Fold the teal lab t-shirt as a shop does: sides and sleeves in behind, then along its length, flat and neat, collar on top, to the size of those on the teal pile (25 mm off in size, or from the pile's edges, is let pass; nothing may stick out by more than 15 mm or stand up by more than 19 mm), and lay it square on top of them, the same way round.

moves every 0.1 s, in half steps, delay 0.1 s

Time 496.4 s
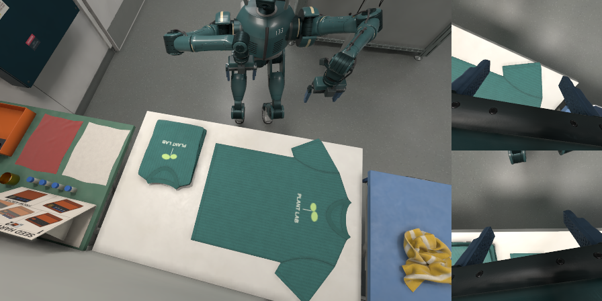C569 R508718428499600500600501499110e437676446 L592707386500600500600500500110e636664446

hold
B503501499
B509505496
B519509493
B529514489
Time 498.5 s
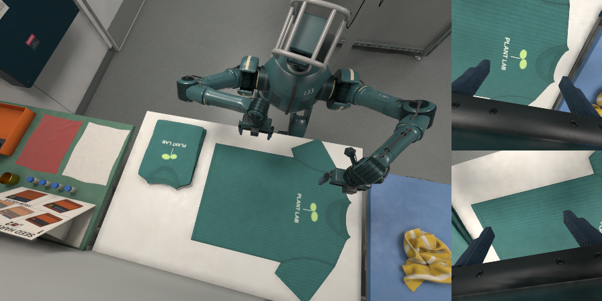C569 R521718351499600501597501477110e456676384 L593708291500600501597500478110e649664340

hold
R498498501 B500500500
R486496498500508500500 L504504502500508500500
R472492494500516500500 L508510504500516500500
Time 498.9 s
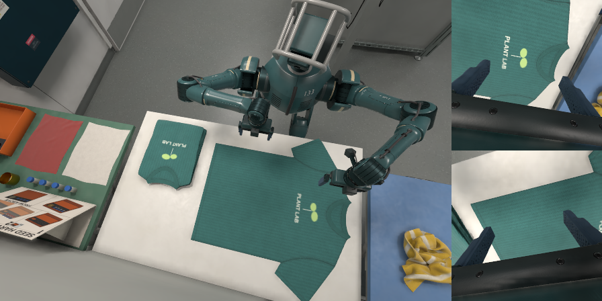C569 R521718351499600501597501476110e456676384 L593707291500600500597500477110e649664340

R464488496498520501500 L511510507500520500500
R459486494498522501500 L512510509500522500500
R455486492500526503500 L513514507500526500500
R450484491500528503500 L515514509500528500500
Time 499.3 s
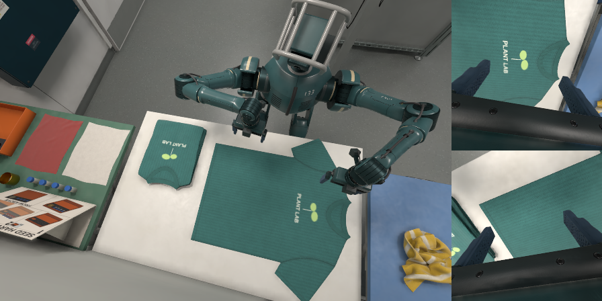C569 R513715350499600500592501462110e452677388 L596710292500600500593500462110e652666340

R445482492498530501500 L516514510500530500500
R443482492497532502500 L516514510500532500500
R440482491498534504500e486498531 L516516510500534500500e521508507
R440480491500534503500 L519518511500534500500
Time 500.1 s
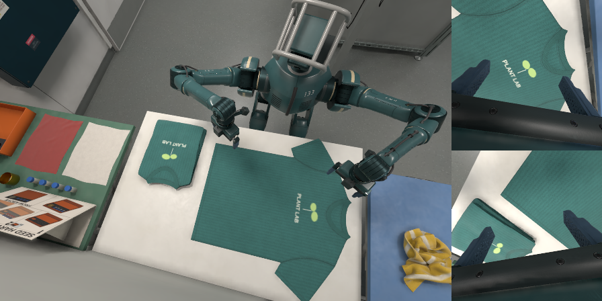C569 R486707346495600500560503420110e446676402 L603717297500600500561500421110e664672342

R433478489497538502500e502478532 L520518512500538500500
R433478489498538504500e503480526 L517518512500538500500
R434478490498536504500e504480522 L517518512500536500500
R434480490498536504500e505484516 L519518511502536499500
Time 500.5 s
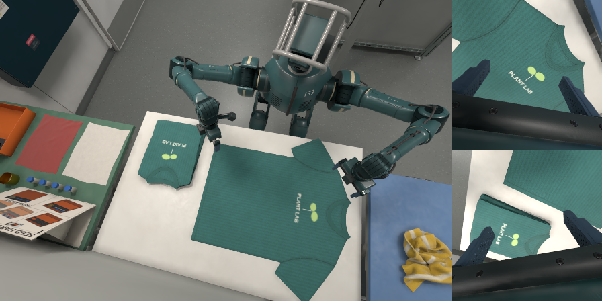C569 R474703344493600500539503408110e447673407 L607721299500600500539500408110e668675343

R434478490497536502500e505490509 L519518511502536499500
R437480491498536501500 L520518512500536500500
R440480491500534503500 L517518512500534500500
R443482492498532504500 L516516510500532500500
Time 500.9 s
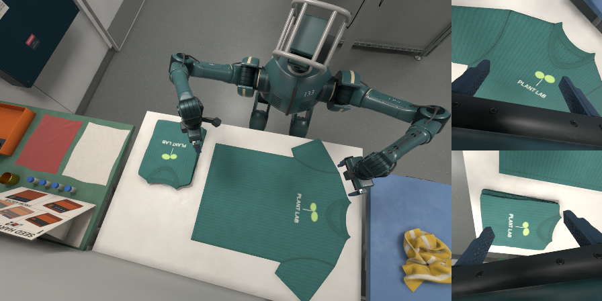C569 R459698342492600501511502401110e447671409 L611725302500600500511500401110e673680345

R445484492498530504500 L515516509500530500500
R449484494500528503500 L515514509500528500500
R454484493500526503500 L515514509500526500500e513506510
R458486492498524501500 L513512507500524500500
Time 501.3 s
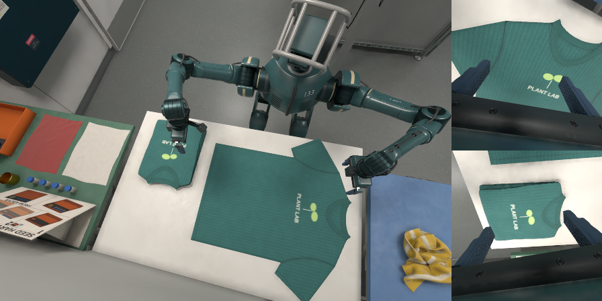C569 R448694340490600502490501401110e448670407 L614728304500600500490500401110e676682347

R462488494497522502500 L511510507500522500500
R466490496498518501500 L509508505500518500500
R480494498500510503500 L505506503500510500500
hold
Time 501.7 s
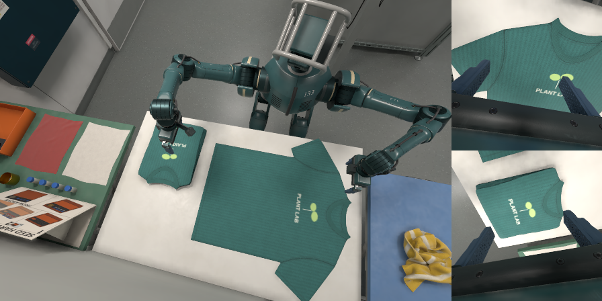C569 R441692339490599502477500403110e449670406 L616730305500600500477500403110e678684348

hold
hold
R517514499499500498490 L503506500500500500490
R536530497500500497500 L506514498
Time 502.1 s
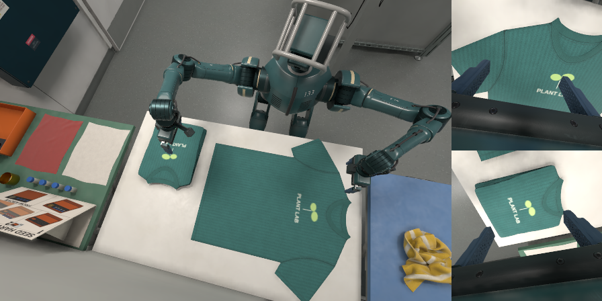C569 R441692339489599502477500403109e449669406 L616730305500600500477500403110e678684348

R548544496499500496500e490510510 L508522497
R551550493 L509524495
R553558497499500496500 L510526497
R555564495499500496500 L512530496
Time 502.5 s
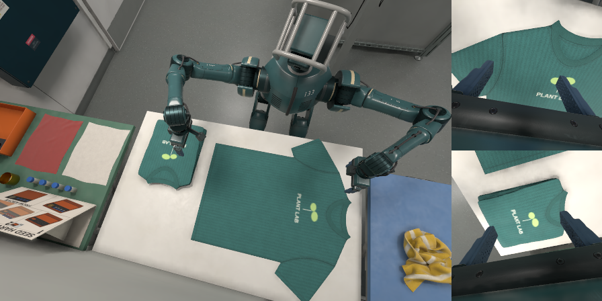C569 R453704339491600502477500403100e447673408 L618735305500600500477500403100e680686348

R553568497499500496500 L511532494
R549570497499500496500 L511532494
R544576498499500493500e490520500 L512534496
R540576499e492518499 L512532496
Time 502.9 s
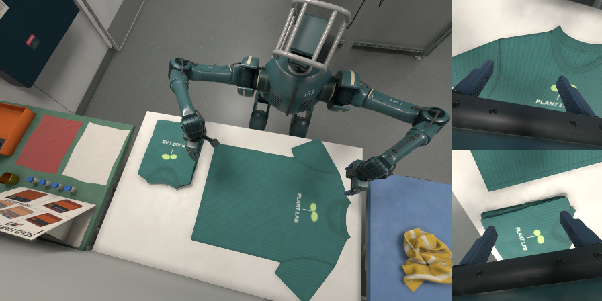C569 R462717338494600501477500403100e445676408 L621741304500600500477500403100e681689348

R536574500499500496500e492520499 L512530496
R530572499499500496500e492520499 L511530494
R523568500498500494500 L509528495
R517562502 L510526497
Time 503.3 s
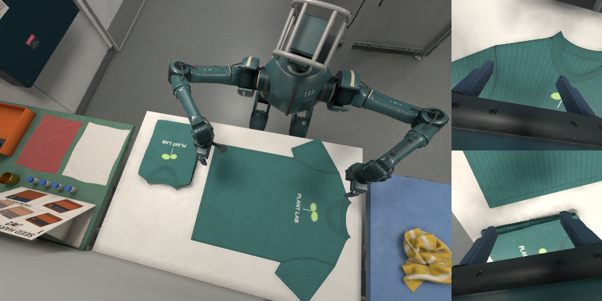C569 R469732338497600501477500403100e443680407 L623748303500600500477500403100e682692349

R512556503499500496500 L509522498
R510546503 L508518497
R504526502 L503510498
L502504499
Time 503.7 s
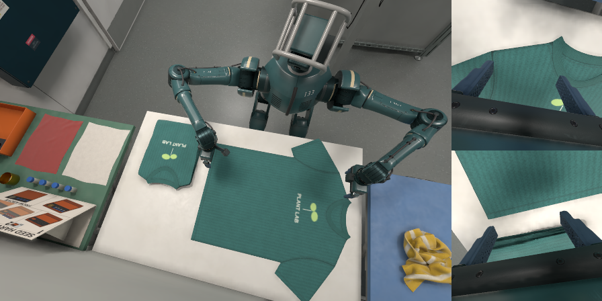C569 R472743339500600500477500403100e442684407 L625752302500600500477500403100e683694350

hold
hold
R499514498500500500460 L500508500500500500460
R499530498500500500460 L500518500500500500460
R497544500500500500460e493524495 L500528500500500500460
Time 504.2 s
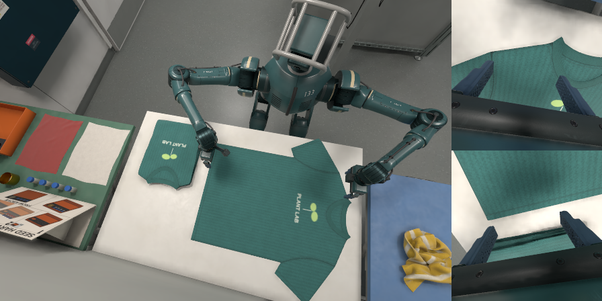C569 R472744338500600500477500403097e441685407 L625753302500600500477500403096e683694349

R499548498500500500463e493526495 L500532500500500500463
R499554498 L503534500e498504497
R499556498 L502534499
R497554500 L500534500
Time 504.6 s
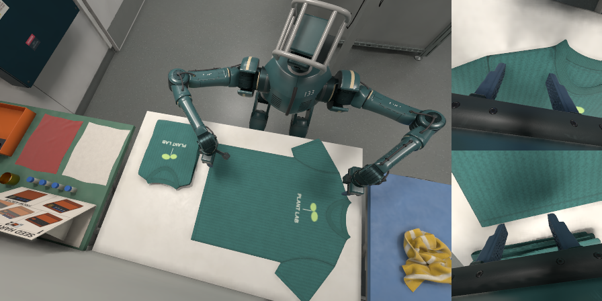C569 R472754338500600500477500403061e440690405 L625759302500600500477500403060e683696349

R497552500 L500534500
R499544498 L502528499
R499536498e496524495 L502522499
R500524500e496522498 L500516500
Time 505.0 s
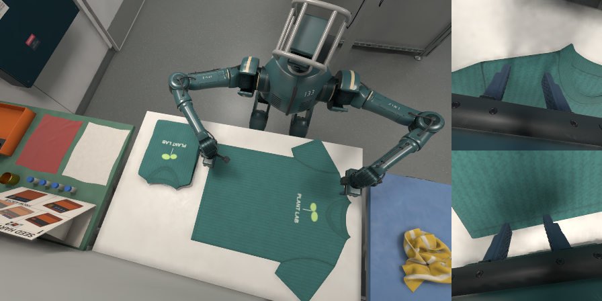C569 R471766338500600500477500403051e440694403 L625767302500600500477500403050e683698348

R500512500 L500510500
R500506500 L500508500
R500508500 L500508500
R500508500 L500506500
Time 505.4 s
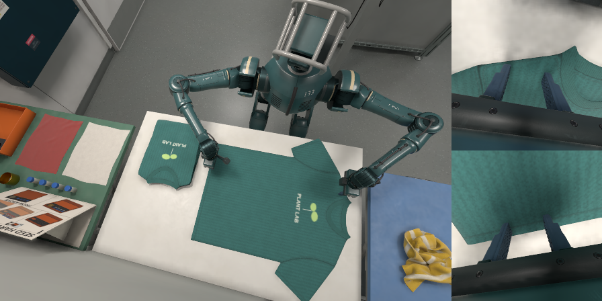C569 R471769338500600500477500403051e440696403 L625769302500600500477500403050e683698348

R500506500 L500506500
R500504500
hold
hold
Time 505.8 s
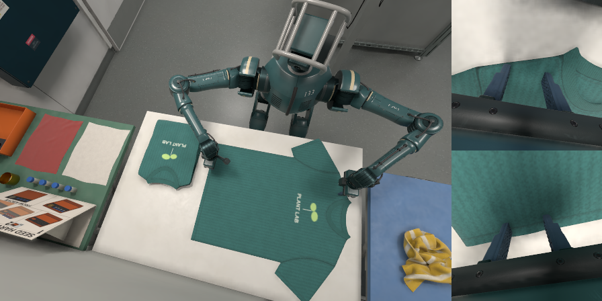C569 R471770338500600500477500403051e440696403 L625770302500600500477500403050e683698348

R500504500 L500504500
L500506500
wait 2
R500504500500500500490 L500504500500500500490
R500504500500500500490 L500504500500500500490
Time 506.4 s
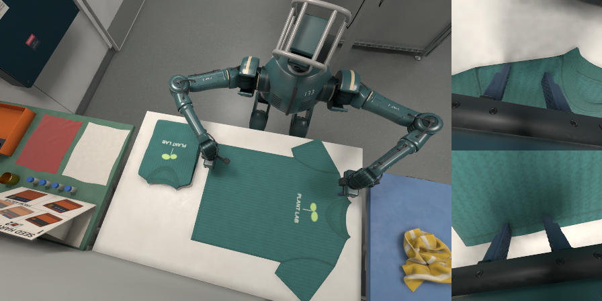C569 R471770338500600500477500403051e440696403 L625770302500600500477500403050e683698348

hold
hold
R500504500500500500494 L500504500502500499494
hold
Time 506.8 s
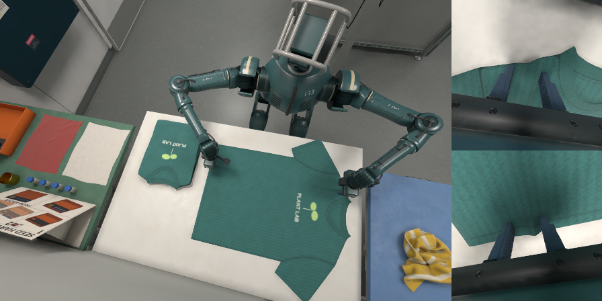C569 R471770338500600500477500403036e440696403 L625770302499600500477500403036e683698348

hold
hold
R500504500500500500492 L501504502500500500492
hold
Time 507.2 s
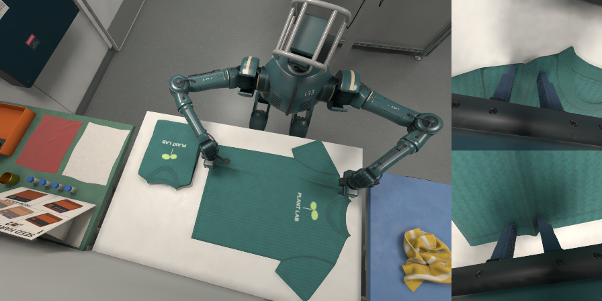C569 R471770338500600500477500403027e440696403 L625770302500600500477500403027e683698348

hold
hold
R500504500500500500493 L500504500500500500493
hold
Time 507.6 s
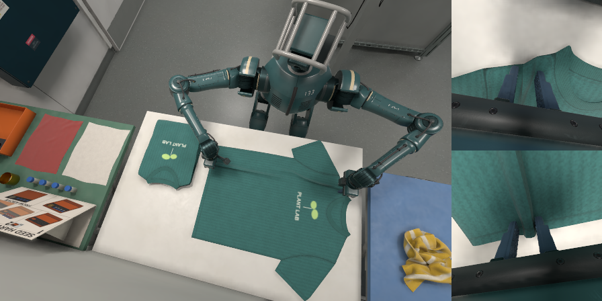C569 R471770338500600500477500403023e440696403 L625770302500600500477500403022e683698348

hold
hold
R498504501500500500493 L503504500502500499493
hold
hold
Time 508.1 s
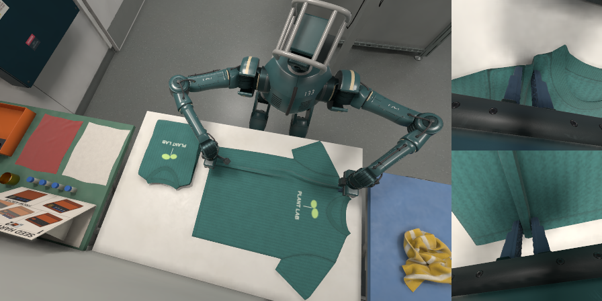C569 R471770338500600500477500403014e440696403 L625770302499600500477500403013e683698348

L500504500
R500504500500500500495 L500504500500500500495
hold
hold
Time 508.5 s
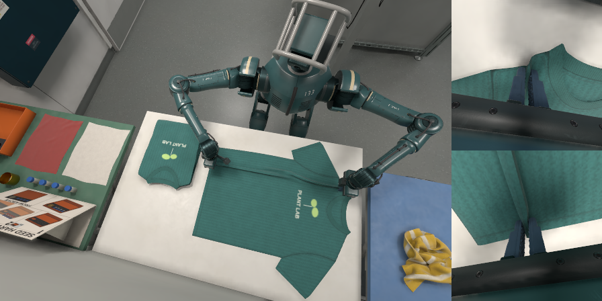C569 R471770338500600499477499403008e440696403 L625770302499600500477500403007e683698348

hold
L501504502502500499495
hold
hold
hold
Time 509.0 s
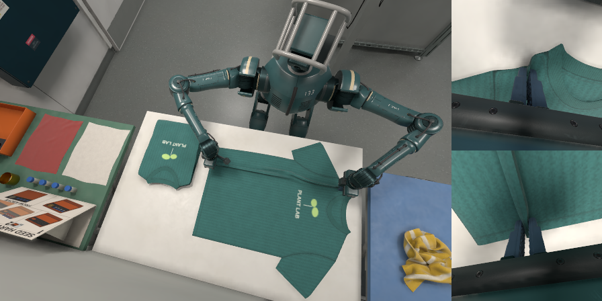C569 R471770338499600499477499403008e439696403 L625770302500600500477500403003e683698348

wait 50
R498492497502500499500 L501492494
R497480490 L499480488
R495468484500500500495 L496468482
R495462481 L496462482
R496460478 L496460478
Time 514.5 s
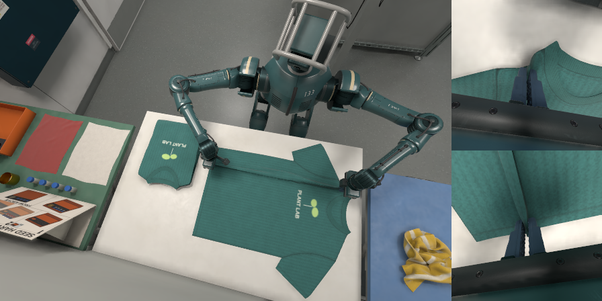C569 R471766336500600500477500403005e440695402 L625766300500600500477500403003e682697347

R495456474 L495458474e484476490
R492456471 L492456471
R491456466 L493456468
R492458463 L492458463
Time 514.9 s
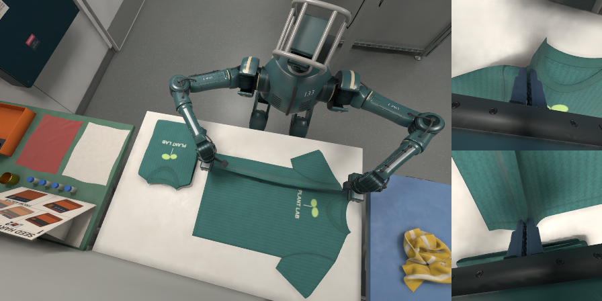C569 R469756330500600500477500403004e442691398 L623756294500600500477500403003e678692344

R490460462 L492460461
R490464462e517478474 L490464462
R490466462 L492466461
R490470462 L492470461
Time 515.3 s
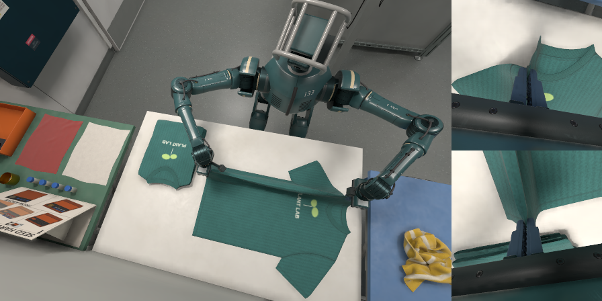C569 R467748322500600500477500403004e446687392 L621748286500600501477501403003e672689340

R492476463 L492474463
R491480466 L493478468
R493482472 L493484472
R496490485 L496492482
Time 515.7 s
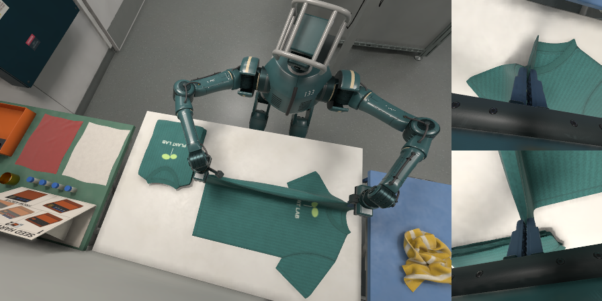C569 R465743314500600500477500403004e449686387 L620743278500600501477500403003e667688336

hold
hold
R500500500
hold
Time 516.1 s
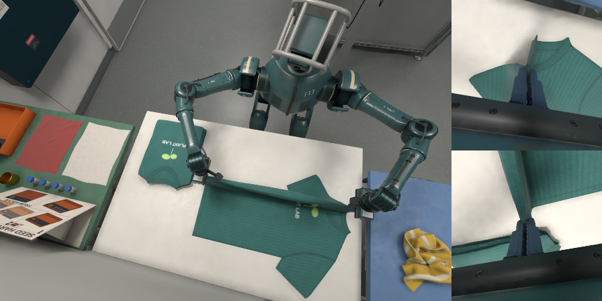C569 R465742313500600500477500403004e450686386 L619742277500600500477500403003e666688336

R500496500 L500496500e500490503
R500486500e500484500 L500486500e500482503
R500472500e500470500 L500472500e501472502
R500460500e500460500 L501460502e501460502
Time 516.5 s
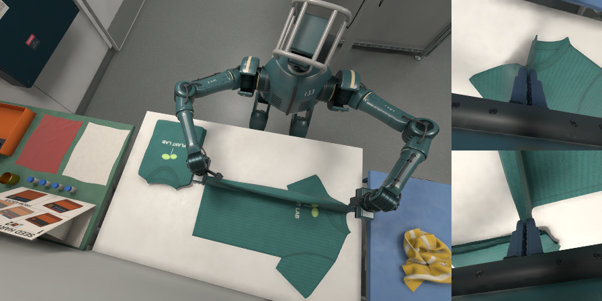C569 R465741313500600500477500403004e450685386 L619741277500600500477500403003e666686336

R500452500e500456500 L501452502e501454502
R498442501e503450500 L500442500e500450503
R500450500e501454502 L500450500e500456500
R500456500e500456500 L500454500e500456500
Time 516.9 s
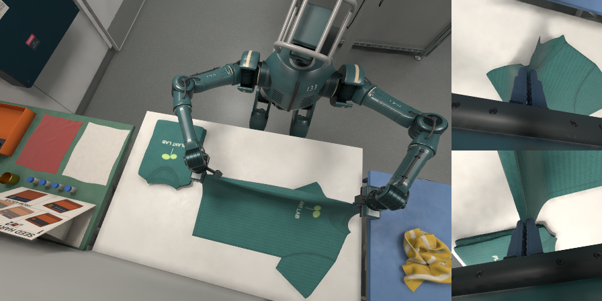C569 R465730313500600500477500403004e450675386 L619731277500600500477500403003e666676336

R500458500e500456500 L500458500e501456502
R498456501e500456500 L500456500e501456502
R500458500e500458500 L500458500e501458502
R499460498e500458500 L500460500e501458502
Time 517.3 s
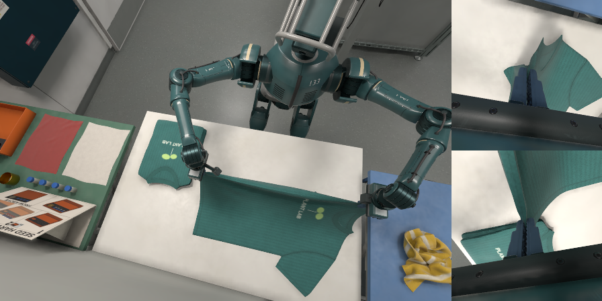C569 R465721313500600500477500403004e450666386 L619721277500600500477500403003e666667336

R500458500e500458500 L500458500e500458500
R500458500e500458500 L500458500e501458502
R500458500e500458500 L500456500e501458502
R500458500e500458500 L500458500e501458502
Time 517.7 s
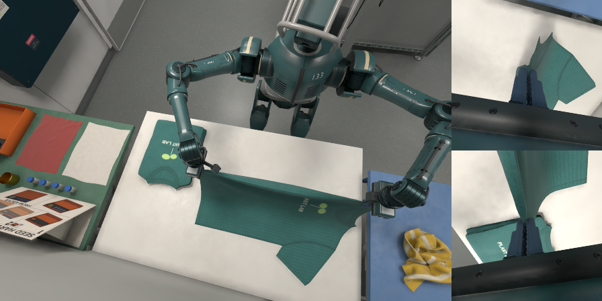C569 R465712313500600500477500403004e450657386 L619712277500600500477500403003e666658336

R498464501e498460501 L500464500e501460502
R498474501e498466501 L500474500e503464500
hold
R500498500
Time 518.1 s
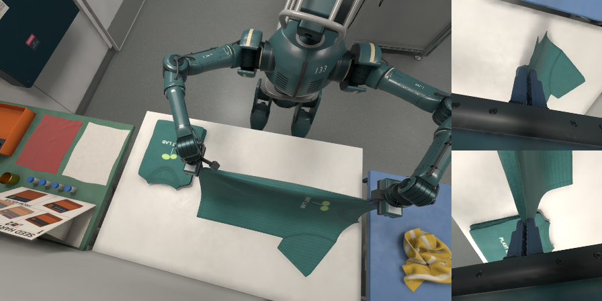C569 R465704313500600500477500403004e450648386 L619705277500600500477500403003e666649336

hold
hold
hold
hold
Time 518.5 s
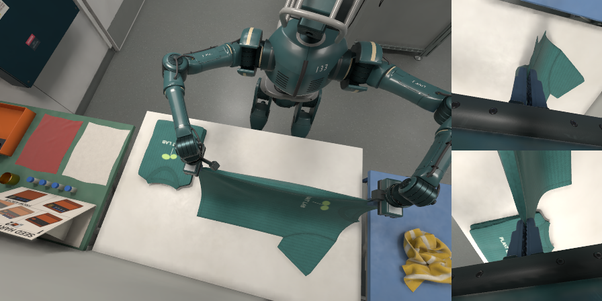C569 R465704313500600500477500403004e450648386 L619705277500600500477500403003e666650336

R500498500
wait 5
R499500498 L502500499
R499500496 L501500494 B498500500
R498500491 L498498491 B496500500
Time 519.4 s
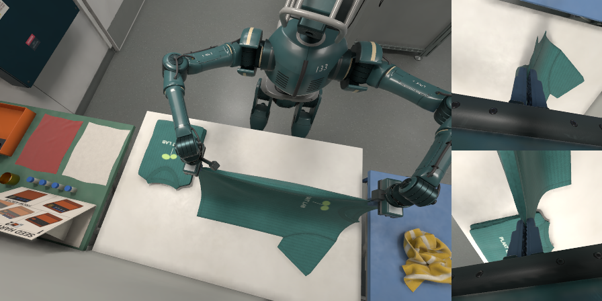C569 R465704313500600500477500403004e450648386 L619705277500600500477500403003e666649336

R497498487 L496498488 B493500500
R495498484 L496498485 B491500500
R495498481 L497500480 B490500500
R496498478 L496500478 B489500500
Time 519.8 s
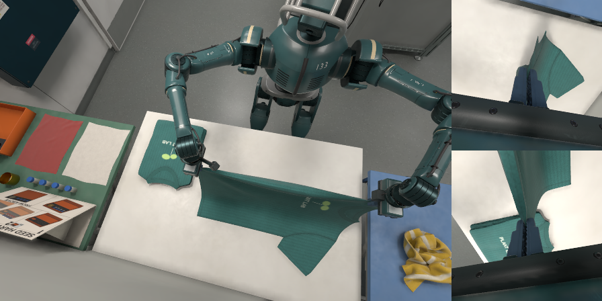C569 R465704313500600500477500403004e453649386 L619705277500600500477500403003e664650337

R495500474 L495500474 B487500500
R493500472 L493498472 B485500500
R492498471 L492498471 B484500500
R492500471 L491498469 B484500500
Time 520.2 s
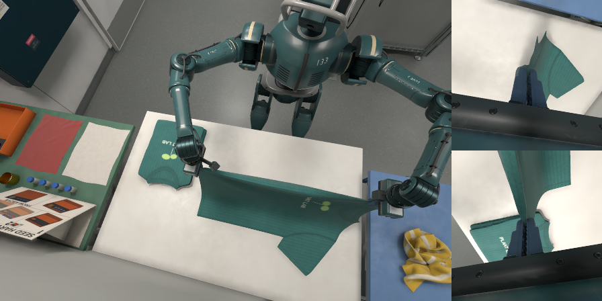C569 R465704313500600500477500403004e456649387 L619705277500600501477501403003e661650339

R493500468 L491500466 B484500500
R491500466 L493500468 B484500500
R493500468 L493498468 B484500500
R492498471 L494498469 B484500500
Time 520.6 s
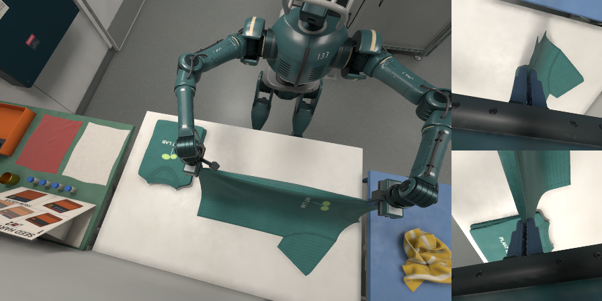C569 R465704312500600500477500403004e464651387 L619705276500600501477501403003e654652343

R493500472 L494500469 B485500500
R495500474 L493500472 B486500500
R493500475 L494500477 B487500500
R493500478 L496500478 B489500500
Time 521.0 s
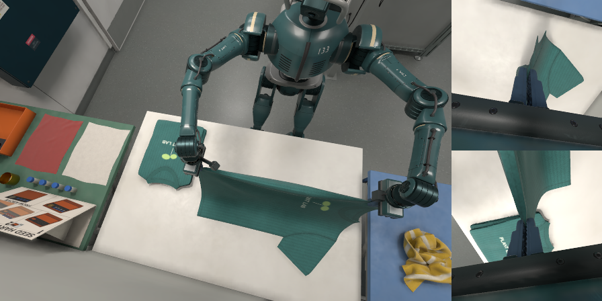C569 R465704313500600500477500403004e470652387 L619705276500600501477500403003e649653345

R496498482 L496500482 B490500500
R496500485 L496500485 B492500500
R497500490 L499498488 B494500500
R498500494 L499498493
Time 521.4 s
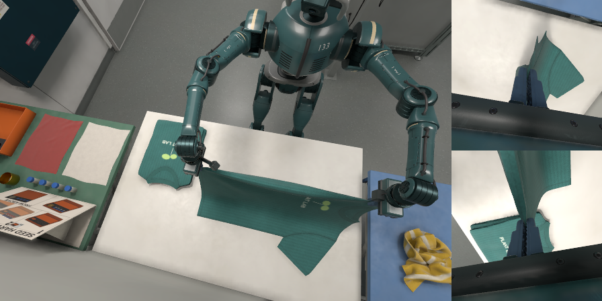C569 R465704313500600500477500403004e476654387 L619705277500600500477500403003e644655348

R499500496 B499500500
L499502498
hold
hold
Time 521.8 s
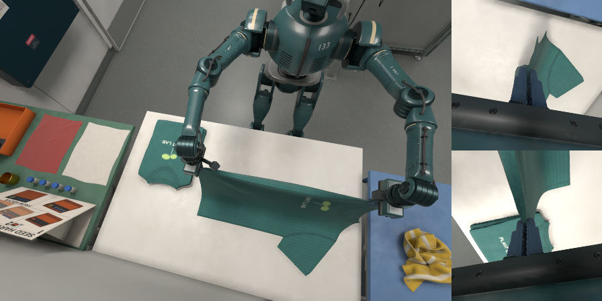C569 R465704313500600500477500403004e478655386 L619705277500600500477500403003e642655348

hold
R500500500
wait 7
L500500500
hold
hold
R503510510 L503510510
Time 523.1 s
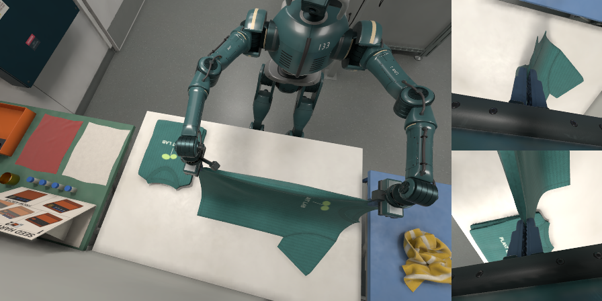C569 R465704313500600500477500403004e478655386 L619705277500600500477500403003e642655348

R506522523498500501500 L506522523498500501500
R506528531497500500500 L509528531496500501500
R507528532497500500500 L509528534
R507528532497500500500 L507528532497500500500
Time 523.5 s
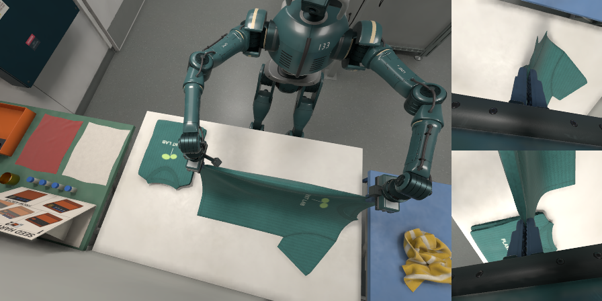C569 R466709317500600499477499403004e471654392 L620710281500600498476498403003e651655350

R507530532496500501500 L507530532497500502500
R509528534496500501500 L509528534497500502500
R509528534496500501500 L509528534496498501500
R507528532494500499500 L507530532496498501500
